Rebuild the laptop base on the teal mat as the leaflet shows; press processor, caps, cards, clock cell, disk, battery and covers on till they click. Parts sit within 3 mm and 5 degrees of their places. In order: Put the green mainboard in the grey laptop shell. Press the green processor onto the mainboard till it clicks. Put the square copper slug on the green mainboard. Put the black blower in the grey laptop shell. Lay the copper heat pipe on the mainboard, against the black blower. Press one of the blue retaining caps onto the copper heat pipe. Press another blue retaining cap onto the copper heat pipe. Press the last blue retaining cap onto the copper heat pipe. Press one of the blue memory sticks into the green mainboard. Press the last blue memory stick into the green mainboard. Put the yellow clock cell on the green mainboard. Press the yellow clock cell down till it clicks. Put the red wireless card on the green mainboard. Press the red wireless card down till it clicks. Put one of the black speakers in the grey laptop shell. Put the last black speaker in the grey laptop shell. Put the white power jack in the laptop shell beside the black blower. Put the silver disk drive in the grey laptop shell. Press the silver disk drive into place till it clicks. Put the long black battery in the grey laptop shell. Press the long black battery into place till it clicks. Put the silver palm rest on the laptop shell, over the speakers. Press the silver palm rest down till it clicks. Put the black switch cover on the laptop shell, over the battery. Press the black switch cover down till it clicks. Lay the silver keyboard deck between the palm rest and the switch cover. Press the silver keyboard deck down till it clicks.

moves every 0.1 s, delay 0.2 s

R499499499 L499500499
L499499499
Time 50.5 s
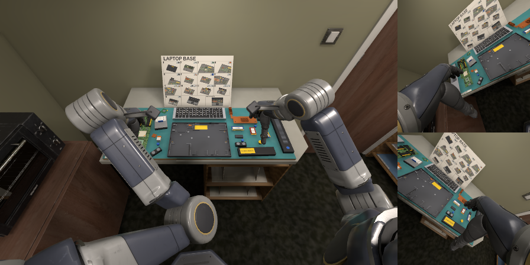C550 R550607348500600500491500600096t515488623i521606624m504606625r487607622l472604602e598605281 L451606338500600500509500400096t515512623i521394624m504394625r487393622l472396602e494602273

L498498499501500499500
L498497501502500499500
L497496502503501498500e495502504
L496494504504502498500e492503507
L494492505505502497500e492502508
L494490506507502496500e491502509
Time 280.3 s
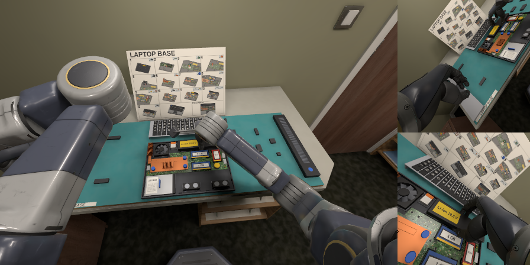C550 R501633352500600501491499600037t514520624i524573625m507573625r490543556l478542551e566616292 L403596300500600500466500406007t515464624i523442625m506442625r490460566l479461559e456544310

Rt500499500i500502500m500501500
R501499499t500498500i500503500m500503500
R501495499t499498499i500504500m500505500
R501490497t500495499i500505500m500507501r500499502l500499501
R501491488t500497500i500502500m500503501r500498506l500500503
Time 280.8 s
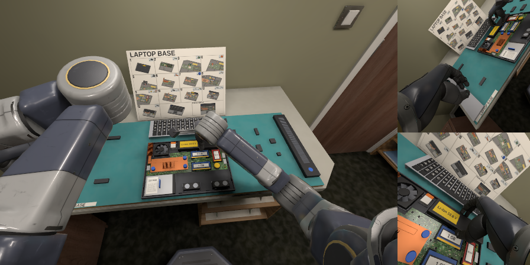C550 R501632351500600500491500600044t515516624i523576625m506576624r490543556l478542551e566616292 L403596300500600500466500406007t515464624i523442625m506442625r490460566l479461559e456544309

R501496480t500499500m500500501r500499505l500499503
R501501481t500502500r500499503l501498506
R501504487r500500502e503503494
R501505494r500500502l500500503
R501506498r500500502l500500502
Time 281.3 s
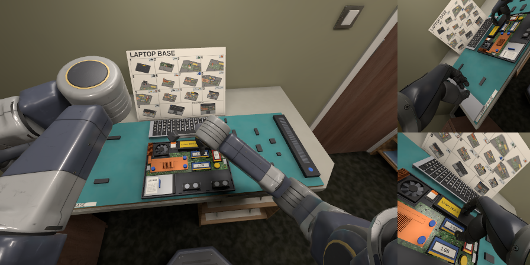C550 R501631344500600501491499600048t515515624i523578625m506578625r490541561l478539557e567618290 L403596300500600500466500406007t515464624i523442625m506442625r490460566l479461559e456544310

R501508498r500500502
R501510498r500500502
R501511498r500500502l501500501
R501512498r500500502
Rm501500502
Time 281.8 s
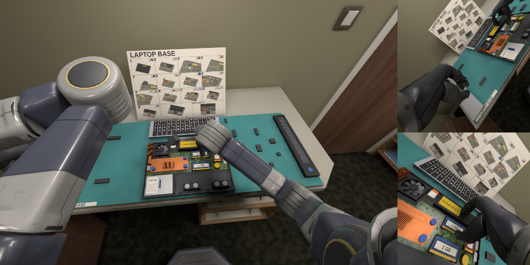C549 R501631345500600503490497599047t515515624i523578625m506578624r490541564l478539559e567619289 L403596300500600500466500406007t515464624i523442625m506442625r490460566l479461559e456544310

Ri501500501
R501512497
R500512497
hold
R500514497i500501500m500502502
R500515497m500502503
Ri500502501
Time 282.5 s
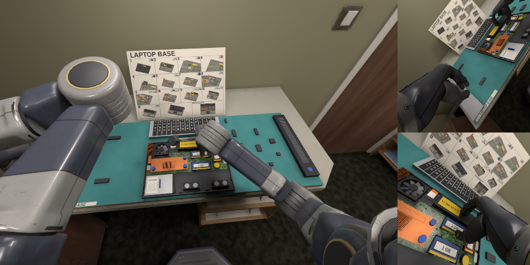C549 R501631346499600504491496599046t515515624i524577625m507577624r490541566l479539560e567619289 L403596300500600500466500406007t515464624i523442625m506442625r490460566l479461559e456544310

Ri500502501
Rm500503503
Ri500503500m500503503
hold
R501517497m500504503
R501518497
Ri501504501m500504504
Rm500505504
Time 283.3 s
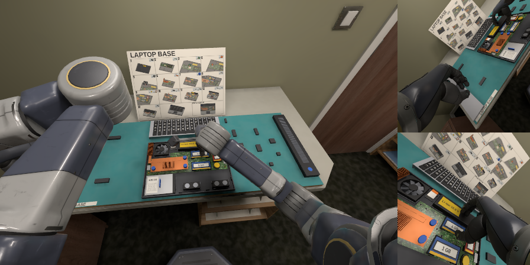C549 R501632346500600505490495599046t515515624i523577625m506577624r490541566l479539560e567619289 L403596301500600500466500406007t515464624i523442625m506442625r490460566l479461559e457544311

hold
hold
R500519497i501504501m500505504
R500520497
hold
Ri501505501m500506505
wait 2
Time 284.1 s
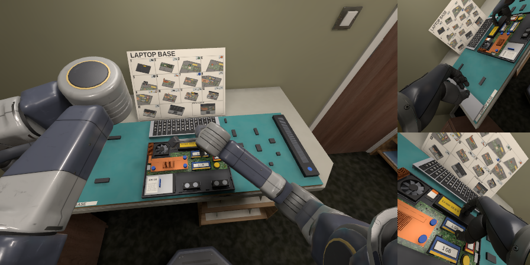C549 R501632346499600506491494599047t515515624i524577626m506577625r490541566l479539560e567620288 L403596301500600500466500406007t515464624i523442625m506442625r490460566l479461559e456544311

R501507498
R501493498i501505500m501506504
R501484499i500499499
R500477499i499497499m500502500
R500478497m500496497e498487516
R500483497i500498500
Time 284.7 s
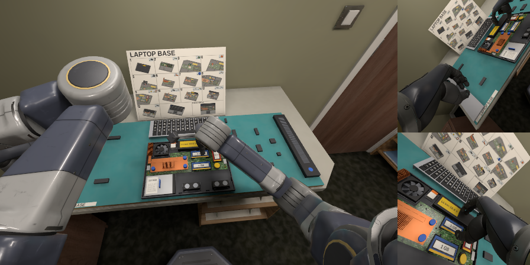C550 R502627344500600501491499600051t515515624i524580626m507583629r490541566l479539560e566616292 L403596300500600500466500406007t515464624i523442625m506442625r490460566l479461559e456544309

R500491498i500499500m500496497
hold
R501500500
hold
hold
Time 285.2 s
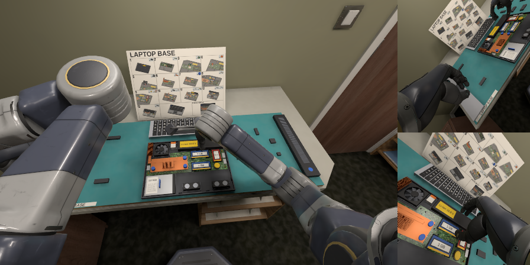C550 R501621344500600500490500600047t515515624i524578625m507578625r490541566l479539560e565613296 L403596300500600500466500406007t515464624i523442625m506442625r490460566l479461559e456544309

hold
R500505499
R500511499 L500500499
R501517499
R501520499
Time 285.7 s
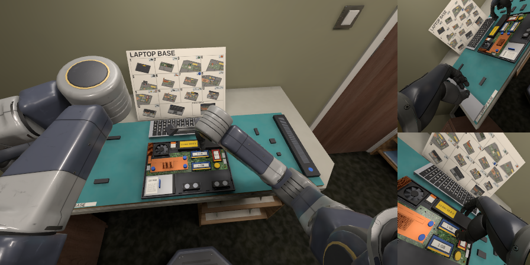C550 R501623344500600500491500600047t515515624i524578625m507578625r490541566l479539560e566614294 L403596300500600500466500406007t515464624i523442625m506442625r490460566l479461559e456544309

R501518499
R501513499
R500508499
R500506499
R500507499
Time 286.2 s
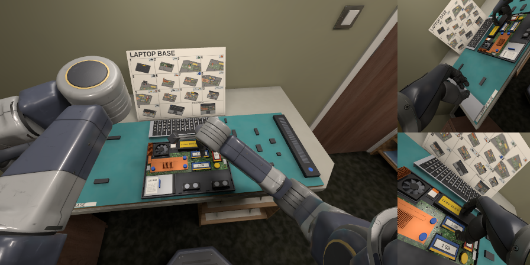C550 R502631344500600501491499600047t515515624i524578625m507577625r490541566l479539560e567618289 L403596300500600500466500406007t515464624i523442625m506442625r490460566l479461559e456544310

R500509498
R500511498m500502502
R500512498
hold
Rm500504503
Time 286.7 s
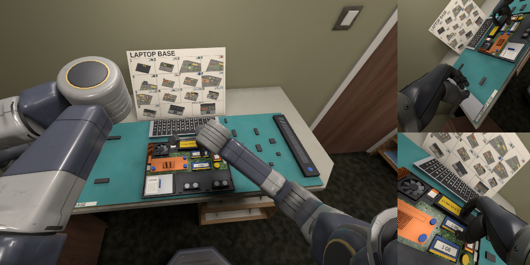C549 R502631345499600503491497599046t515515624i523577625m506576624r490541566l479539560e567619289 L403596300500600500466500406007t515464624i523442625m506442625r490460566l479461559e456544310

Ri501502501
Rm500505503
Ri501503501m500506503
R501514498
R501515498m500507503
Ri501504501
Rm500508503
Ri501504501m500509504
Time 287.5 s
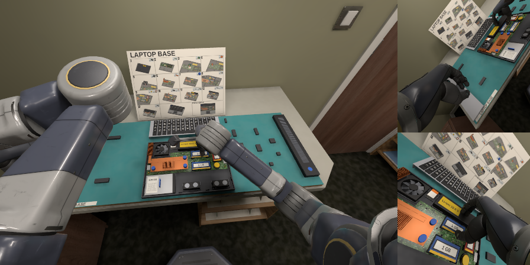C549 R502631346499600505490495599045t515516624i523576625m506575624r490541566l479539560e567620289 L403596301500600500466500406007t515464624i523442625m506442625r490460566l479461559e456544311

Ri501505501
R500515498
R500516498m500510504
R501518498
Ri502505501m500511504
hold
Ri502505501
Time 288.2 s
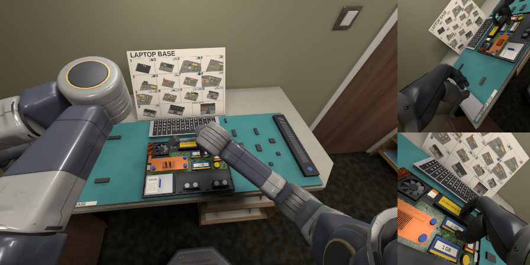C549 R502631346499600505490495599046t515516624i523577625m506576624r490541566l479539560e567620288 L403596301500600500466500406007t515464624i523442625m506442625r490460566l479461559e456544311

Ri502505501m500511504
R500516499
R500505499m500512505
R500493499e499490514
R500483500i500500499
R501476499i499497499m500498498
R501477497i499496499m500491496
